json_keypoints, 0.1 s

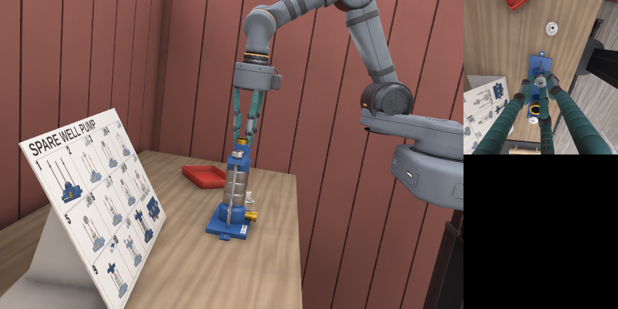R 550 -10 212, 0 0 -100, -61 -79 0, 28. Base. Camera 461 1018 410, 11 -97 -23, -98 -14 13
{"arm": {"points": [550.4, -10.0, 332.0, 565.1, 9.4, 212.0, 535.6, -28.9, 211.9]}, "base": [0.0, 0.0, 0.000]}

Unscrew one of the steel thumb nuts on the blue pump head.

{"arm": {"points": [549.8, -9.2, 332.0, 569.6, 16.0, 212.0, 529.9, -33.8, 211.9]}}
